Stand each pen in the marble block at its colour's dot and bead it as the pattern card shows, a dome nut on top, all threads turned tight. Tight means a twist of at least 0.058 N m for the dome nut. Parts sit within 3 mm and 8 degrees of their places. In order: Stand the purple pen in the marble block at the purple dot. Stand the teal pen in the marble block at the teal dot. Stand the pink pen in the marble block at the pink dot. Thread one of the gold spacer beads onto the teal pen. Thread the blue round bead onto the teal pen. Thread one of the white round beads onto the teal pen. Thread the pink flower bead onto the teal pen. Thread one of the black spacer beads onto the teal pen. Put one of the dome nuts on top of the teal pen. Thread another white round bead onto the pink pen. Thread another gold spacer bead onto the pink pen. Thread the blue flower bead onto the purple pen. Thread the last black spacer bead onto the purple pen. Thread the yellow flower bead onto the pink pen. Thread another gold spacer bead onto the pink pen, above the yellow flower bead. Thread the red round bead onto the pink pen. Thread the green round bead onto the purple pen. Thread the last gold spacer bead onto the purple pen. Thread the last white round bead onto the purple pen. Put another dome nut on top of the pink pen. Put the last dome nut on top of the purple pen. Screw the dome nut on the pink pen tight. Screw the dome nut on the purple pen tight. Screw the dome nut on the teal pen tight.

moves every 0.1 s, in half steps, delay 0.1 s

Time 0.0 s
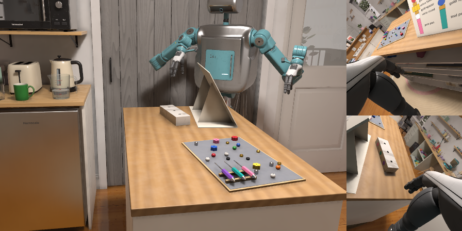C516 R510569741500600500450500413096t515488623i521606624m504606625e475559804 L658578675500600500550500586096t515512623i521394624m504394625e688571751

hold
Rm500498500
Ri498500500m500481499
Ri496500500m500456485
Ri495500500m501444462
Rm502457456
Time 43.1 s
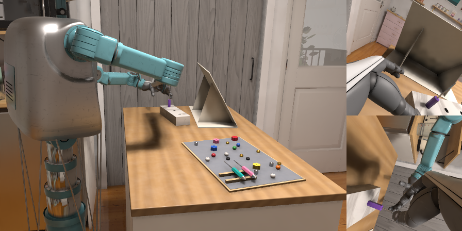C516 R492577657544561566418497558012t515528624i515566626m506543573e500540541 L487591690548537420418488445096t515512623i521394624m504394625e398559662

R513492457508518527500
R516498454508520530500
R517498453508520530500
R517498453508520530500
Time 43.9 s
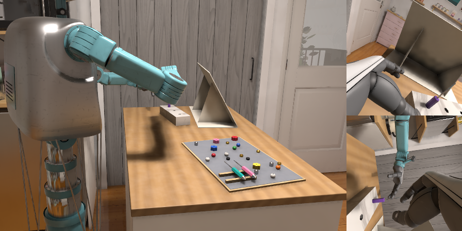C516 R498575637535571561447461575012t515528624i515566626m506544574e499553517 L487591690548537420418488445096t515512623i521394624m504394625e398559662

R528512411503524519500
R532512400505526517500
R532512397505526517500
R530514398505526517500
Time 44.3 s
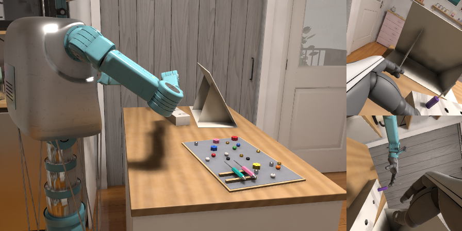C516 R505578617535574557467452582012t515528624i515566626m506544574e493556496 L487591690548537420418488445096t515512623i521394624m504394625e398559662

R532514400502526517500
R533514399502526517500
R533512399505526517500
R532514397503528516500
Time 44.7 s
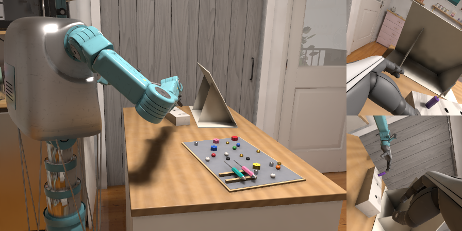C516 R512580595536577552490448585012t515528624i515566626m506544574e485554477 L487591690548537420418488445096t515512623i521394624m504394625e398559662

R530514398499530511500
R532514400498532510500
R532514400497532508500
R533514399497532508500
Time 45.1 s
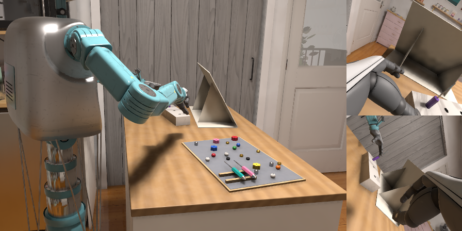C516 R519583573539581544513447584012t515528624i515566626m506544574e474549462 L487591690548537420418488445096t515512623i521394624m504394625e398559662

R533514399497534508500
R533514399497534508500
R533516399498534507500
R533516396498534507500
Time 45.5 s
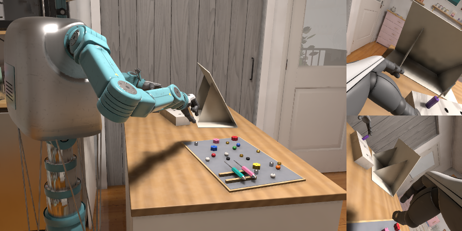C516 R526586552543584533535450579012t515528624i515566626m506544574e462546453 L487591690548537420418488445096t515512623i521394624m504394625e398559662

R533516396497536505500
R533516396494536502500
R533516396492536499500
R532514397492534499500
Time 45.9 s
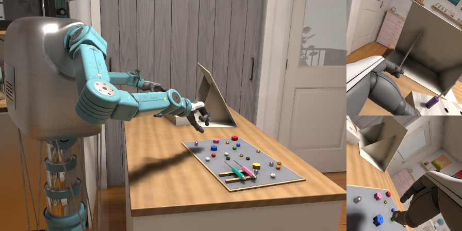C516 R533589530547586520555453569012t515528624i515566626m506544574e450547449 L487591690548537420418488445096t515512623i521394624m504394625e398559662

R532514400493534498500
R533516399492534497500
R532514400492534497500
R530514401492534497500
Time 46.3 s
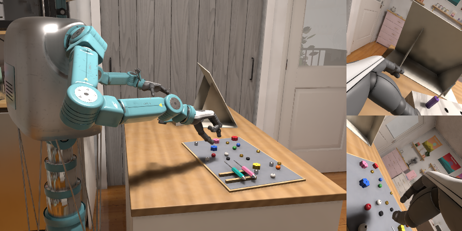C516 R541592507551586503570456556012t515528624i515566626m506544574e441551450 L487591690548537420418488445096t515512623i521394624m504394625e398559662

R530518404492536497500
R528520414490536495500
R524522431489534491500
R517524447487532488500
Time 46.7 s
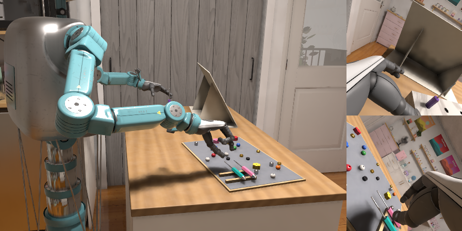C516 R547596487552584485581456539012t515528624i515566626m506544574e436561456 L487591690548537420418488445096t515512623i521394624m504394625e398559662

R515526460487530488500
R510520475489522491500
R504510489
R500502497499504499500
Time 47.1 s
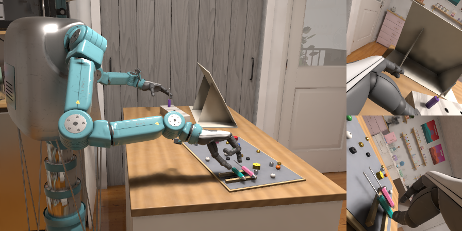C516 R550600479554578469584453527012t515528624i515566626m506544574e434572466 L487591690548537420418488445096t515512623i521394624m504394625e398559662

hold
hold
R504512507
R508526512499498501500
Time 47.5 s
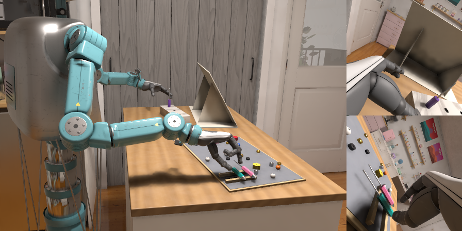C516 R550600479554578468584453527012t515528624i515566626m506544574e434573467 L487591690548537420418488445096t515512623i521394624m504394625e398559662

R509528510
R509522508
R510520505
R510518505
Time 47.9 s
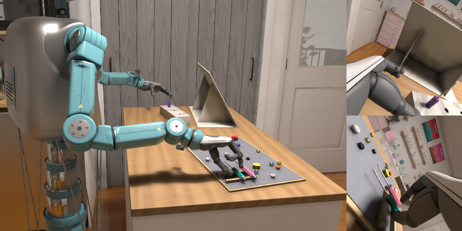C516 R552605481554578468584453528012t515528624i515566626m506544574e436576470 L487591690548537420418488445096t515512623i521394624m504394625e398559662

R505512503
hold
hold
hold
